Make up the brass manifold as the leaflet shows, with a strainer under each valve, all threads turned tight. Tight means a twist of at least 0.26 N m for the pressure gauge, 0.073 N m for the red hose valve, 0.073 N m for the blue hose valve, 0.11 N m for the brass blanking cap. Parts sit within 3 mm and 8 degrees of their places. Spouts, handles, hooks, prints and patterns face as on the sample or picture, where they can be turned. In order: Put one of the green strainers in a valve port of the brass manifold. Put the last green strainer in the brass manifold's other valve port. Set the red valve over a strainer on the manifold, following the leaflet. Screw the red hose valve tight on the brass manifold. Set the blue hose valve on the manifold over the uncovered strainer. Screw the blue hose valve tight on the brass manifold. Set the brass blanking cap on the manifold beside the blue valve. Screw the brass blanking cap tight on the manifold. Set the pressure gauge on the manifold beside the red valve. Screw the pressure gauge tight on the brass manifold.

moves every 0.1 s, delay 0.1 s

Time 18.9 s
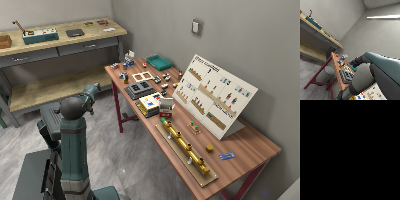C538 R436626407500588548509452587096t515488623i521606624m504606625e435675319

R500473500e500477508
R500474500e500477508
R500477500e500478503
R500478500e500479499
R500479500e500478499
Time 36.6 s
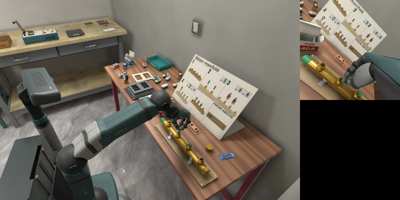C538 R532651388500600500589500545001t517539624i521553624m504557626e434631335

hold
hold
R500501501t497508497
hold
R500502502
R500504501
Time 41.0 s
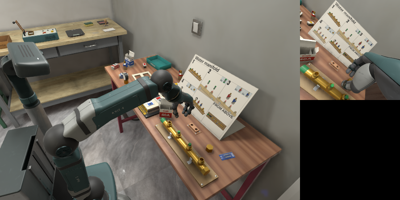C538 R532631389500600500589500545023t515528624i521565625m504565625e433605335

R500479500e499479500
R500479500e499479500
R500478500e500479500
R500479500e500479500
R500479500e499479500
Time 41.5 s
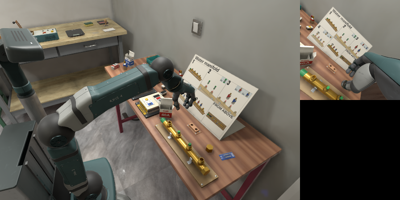C538 R532620389500600500589500545023t515528624i521565625m504565625e433594335

R500480500e499479500
R500480500e499479500
R500478500e500479500
R500478500e500479500
R500479500e500479500
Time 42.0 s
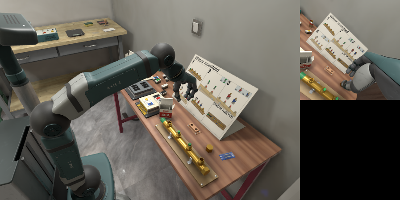C538 R532608389500600500589500545023t515528624i521565625m504565625e433583335

R500480500e499479500
R500480500e499479500
R500478500e500479500
R500478500e500479500
R500480500e499479500
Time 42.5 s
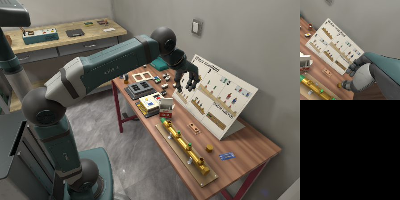C538 R532597389500600500589500545023t515528624i521565625m504565625e433571335

R500479500e499479500
R500478499e500479500
R500479500e500479500
R500480500e499479500
R500480500e499479500
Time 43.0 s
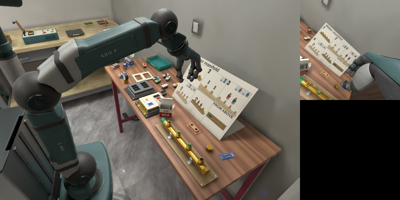C538 R532585389500600500589500545023t515528624i521565625m504565625e433560334

R500478500e500479500
R500478500e500479500
R500479500e500479500
R500480500e499479500
R500479500e499479500
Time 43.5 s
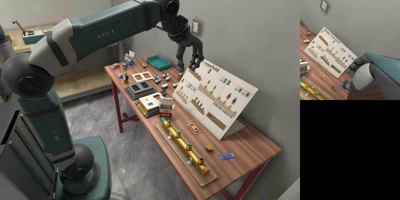C538 R532575389500600500589500545023t515528624i521565625m504565625e433549334

R500478500e500479500
R500479500e500479500
R500480500e499479500
R500482500e499479499
R500485500e498479499
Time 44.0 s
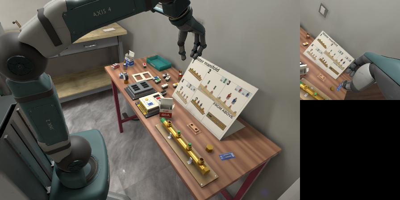C538 R532564389500600500589500545023t515528624i521565625m504565625e433538334

R500489500e498485499
R500492500e499491500
R500495500e500496500
hold
hold
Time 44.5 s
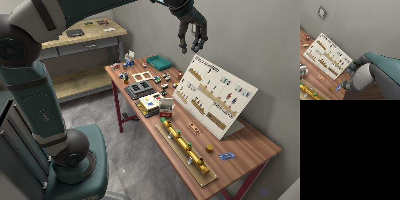C538 R532557389500600500589500545023t515528624i521565625m504565625e432531334

hold
B500500501
B500500505
B500500511
B500500518
B500500525
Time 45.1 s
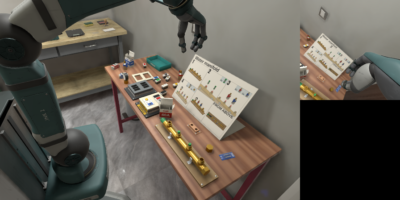C538 R531557391500600500589500546023t515528624i521565625m504565625e432531334

B500500531
B500500537
B500500542
B500500548
R500500500500499500500 B500500553
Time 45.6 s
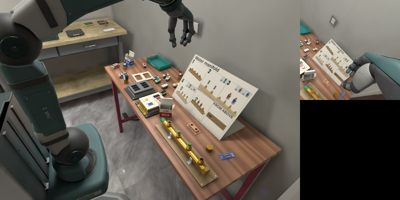C538 R524557403500600500583500556023t515528624i521565625m504565625e432531336

R499500501 B500500559
B500500563
B500500567
B500500571
B500500575
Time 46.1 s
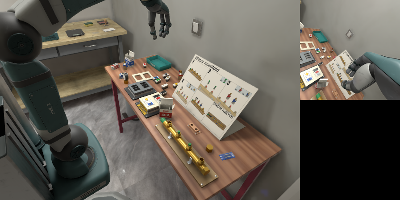C538 R505557424500600500568500573023t515528624i521565625m504565625e431531338

B500500579
B500500581
B500500583
B500500585
B500500586
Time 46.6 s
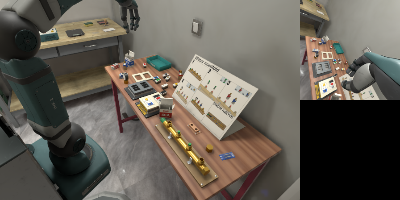C538 R479557443500600500547500588023t515528624i521565625m504565625e429531340

B500500588
B500500588
B500500588
B500500588
B500500587
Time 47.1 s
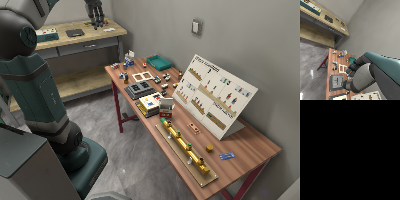C538 R437557456500600500513500599023t515528624i521565625m504565625e426531342

B500500585
B500500584
B500500581
B500500578
B500500575
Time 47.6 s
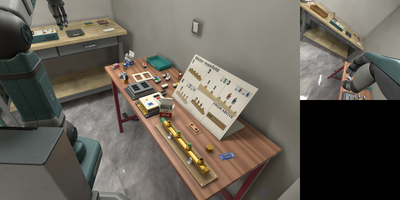C538 R402557455500600500485500599023t515528624i521565625m504565625e422531343

B500500571
B500500567
B500500563
B500500558
B500500553
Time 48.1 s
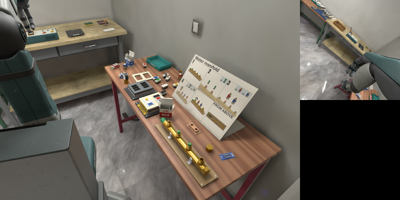C538 R370557446500600500460500592023t515528624i521565625m504565625e419531343

B500500548
B500500542
B500500536
R501500501 B500500530
B500500524
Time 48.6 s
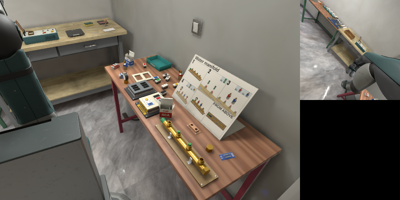C538 R350557434500600500443500582023t515528624i521565625m504565625e418531343

R500499500500500500500 B500500517
R501499500 B500500511
hold
B503500497
B508500487
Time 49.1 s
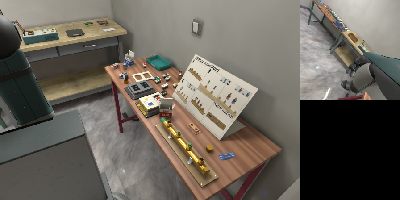C538 R344557430500600500438500579023t515528624i521565625m504565625e417531342

R499501501 B515500476
R499501502 B522499466
R500500502 B529499457
B534499450
B539498443
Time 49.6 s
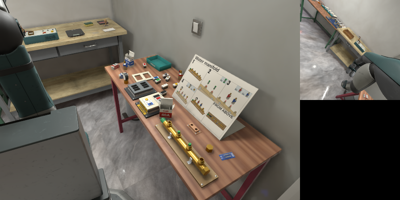C538 R350557445500600500446500584023t515528624i521565625m504565625e414531351

B544497434
R501501501 B548497429
R501501502500501500500 B551497426
B553496421
B555496417
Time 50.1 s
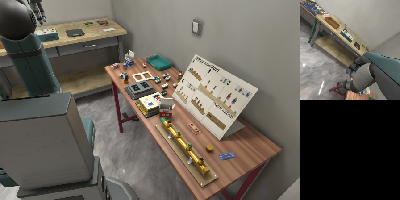C538 R371557481500600500468500595023t515528624i521565625m504565625e411531374

R501500500500500500500 B556495417
B556495418
B555496419
B554496423
B551496425
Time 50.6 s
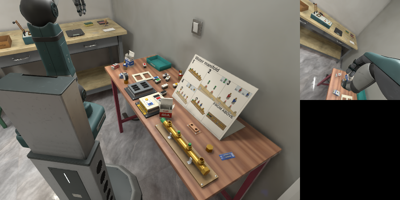C538 R410557517500600500499500600023t515528624i521565625m504565625e415531403

B548496429
B544497437
B539497444
B534498450
B528498459
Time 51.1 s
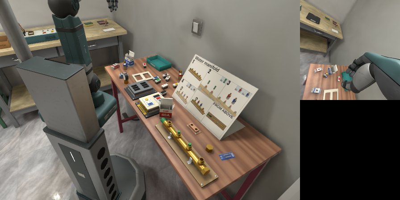C538 R449557537500600500524500597023t515528624i521565625m504565625e425531425

B522499469
R499499499 B516499477
B509499486
R499500500
R499500499
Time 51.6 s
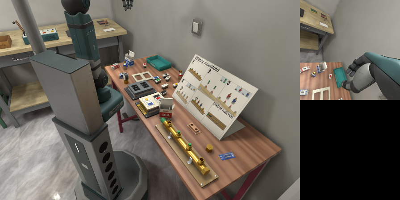C538 R466557543500600500534500594023t515528624i521565625m504565625e431531434

hold
hold
hold
hold
hold
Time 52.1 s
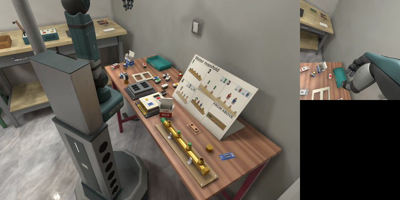C538 R466557543500600500534500594023t515528624i521565625m504565625e431531434

hold
R504505500499500499500t500490500i500511500m500511500 B500500500
R510511500498499498500t500481500i500519500m500518500
R519520500495498497500m500517500
R527528500493497496500
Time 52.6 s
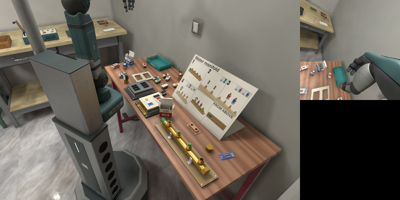C538 R468559542501600499534501594040t515519624i521575625m504575625e431531435

R534536501492497496500
R539541500491496496500
R542544500490495496500
R544545500490494496500
R544544499490494497500
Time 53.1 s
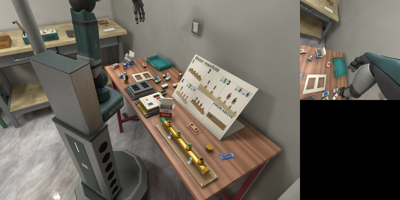C538 R486578542508598484528513595060t515509624i521584625m504584625e436531444

R544544499490494497500
R543544499491493498500
R543545499491493498500
R544545498491492499500
R544545498491492500500
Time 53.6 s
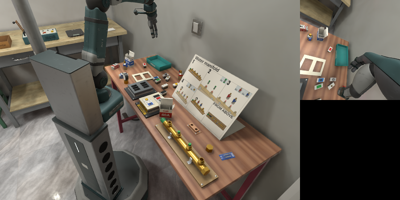C538 R508602541515594468517530594060t515509624i521584625m504584625e448535459

R544545499492491500500
R543545499492491500500
R543545498492491501500
R544545498492491502500
R544545498493490502500
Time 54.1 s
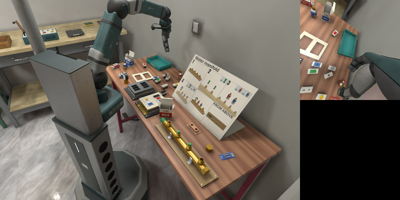C538 R531625540520588456502545589060t515509624i521584625m504584625e465546474

R542544498494490502500
R537540498495491502500
R531534498496493502500
R522524498497495501500
R513515499498497501500
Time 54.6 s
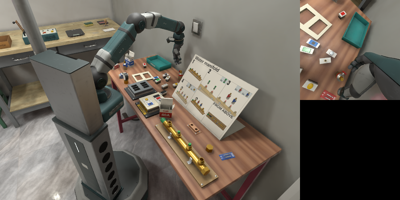C538 R550646539523583450487554583060t515509624i521584625m504584625e483566484

R506507500
hold
hold
hold
hold
R500502500
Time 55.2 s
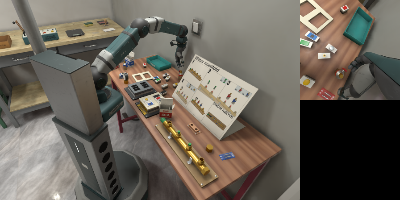C538 R555651538524582449483556581060t515509624i521584625m504584625e487571486

R500506500
R499514501
R499520501
R500525500
R500527499
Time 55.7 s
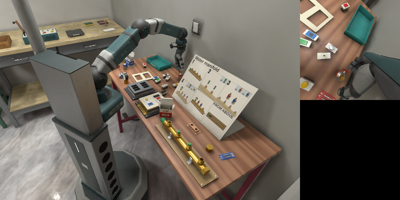C538 R555655539524582449483556581060t515509624i521584625m504584625e487572487

R500525499
R500519499
R500513499
R501506499
R500502500
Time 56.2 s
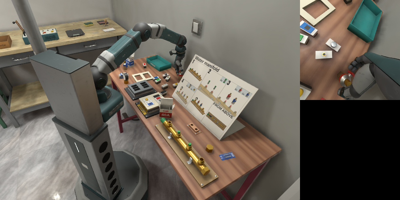C538 R555668538524582449483556581060t515509624i521584625m504584625e489576488

hold
R500500500
hold
Rt500507500i500494500m500495500
hold
Rt500506500i500494500m500495500
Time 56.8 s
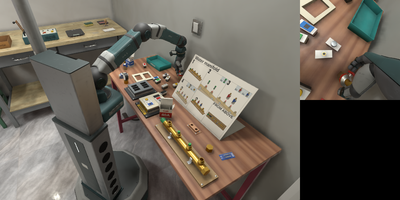C538 R555668538524582449483556581058t515510624i521583625m504583625e489577488

Rt500505500i500495500m500495500
Ri500495500m500495500
Rt500498500i500496500m500495500
Ri500501500m500495500
Rm500495500
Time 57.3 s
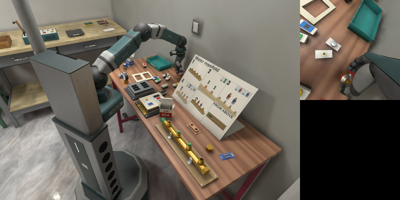C538 R555668538524582449483556581045t515515624i521575625m504575625e489577488

Rt500501500i501500500m501500500
Rt500507500i500497500m500500499
Rt500511499i500494499m500499499
Rt500512499i500493499m500497499
Rt500510499m500496499
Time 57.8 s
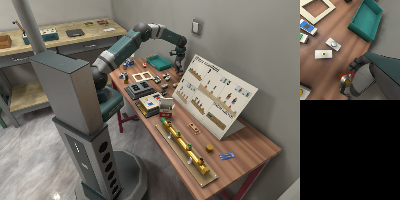C538 R555668538524582449483556581045t516515624i521575625m504574625e489577488

Ri500493499m500495499
hold
Rt501509499
Ri499492499m500498500
R500500500
R500498500
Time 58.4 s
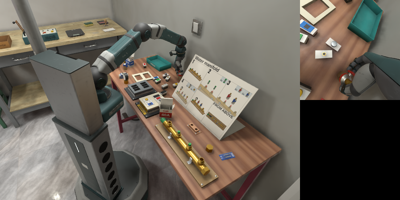C538 R555668538524582449483556581041t515517624i522575625m504571625e489576488

R500493499
R500483498
R499471496500501500500
R499458493
R499448490500502500500
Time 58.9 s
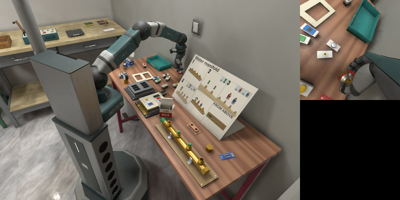C538 R555662537524582449484556582040t515517624i522575625m504571625e488573486

R497445485500505500500
R494450479500509501500
R491463469500517502500
R488475459500525503500
R484487449501532504500
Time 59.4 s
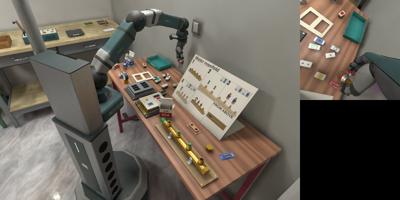C538 R552637528515583446495555583040t515517624i522575625m504571625e482559477

R481494443501538504500
R480498440501541504500
R480498439500542504500
R480498438500543504500
R480498438500545504500
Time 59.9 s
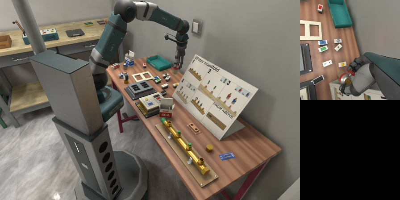C538 R541634498474584452546555570040t515517624i522575625m504571625e472544460

R479498438500548504500
R479498439500550504500
R478498439500552503500
R477498439500553503500
R480498440500554504500
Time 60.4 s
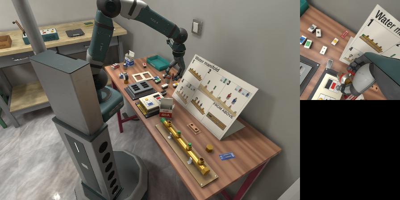C538 R527633468442581493581558510040t515518624i522575625m504571625e458535445

R484498443499554504500
R490498446499554504500
R494498449499554503500
R498497451499553503500
R500497453499552503500
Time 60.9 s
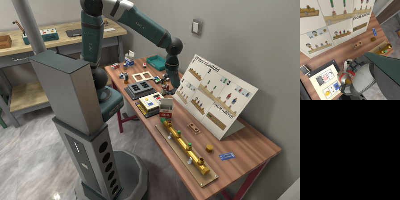C538 R520632440458578546549562439040t515518624i522575625m504571625e446532437

R503497453498552504500
R505497452498552504500
R510498449498551504500
R513498448498550504500
R516499449497547504500
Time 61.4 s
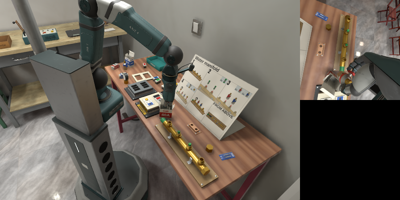C538 R522631418503579562482561423040t515518624i522575625m504571625e447532433

R517502453497543504500
R515510461498535504500
R511518469498526503500
R507525480499515501500
R503527489499507500500
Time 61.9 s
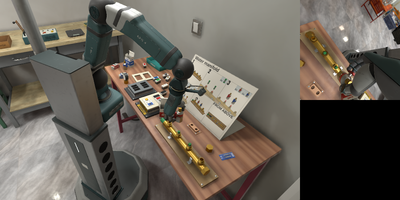C538 R529634392537583542429555455040t515518624i522575625m504571625e459536423

R501522495500503500500
R500514498
R500506499
R499502500
hold
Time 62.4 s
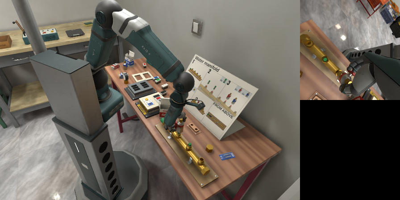C538 R531645387541583537424554463040t515518624i522575625m504570625e464539420

hold
R500500500500499500500
R500501500500498500500
R500504500501497500500i499491498m501500500
R500506500501496500500
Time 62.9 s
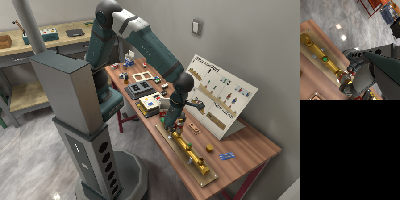C538 R531645387541583538425554462040t515518624i522575625m504570625e464539419

R500508500501497500500
R500509500
R500509500500499500500
R500508500
R499505500500501500500
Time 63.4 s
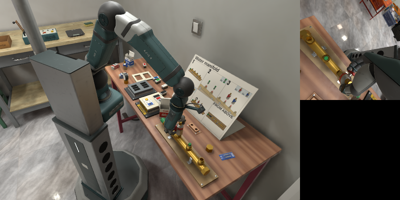C538 R531650387539583540426554460040t515518624i521575625m504571625e466540418

R499503500
R499501501499504500500
R500500501499506501500
R500500501499507501500
R500500501499506501500
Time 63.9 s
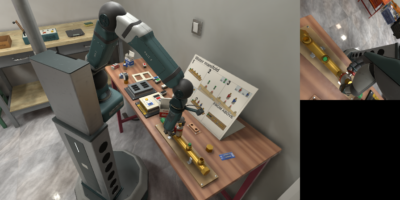C538 R530652387540583538424554463040t515518624i521575625m504571625e467541418

hold
R500500501500501500500
hold
hold
Rt501504500i499495500
Rt499500500i500499500
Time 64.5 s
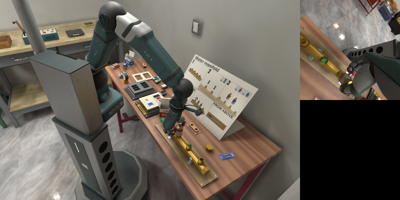C538 R530652387542584535422553467040t515518624i521575625m504571625e467540418

Rt500498500i500502500m500502500
Rt500496500i500504500m500505500
Rt500491500i500510500m500515500
Rt501492500m500516500
R500500500t501496500i500505500m500509500
Rm500502500
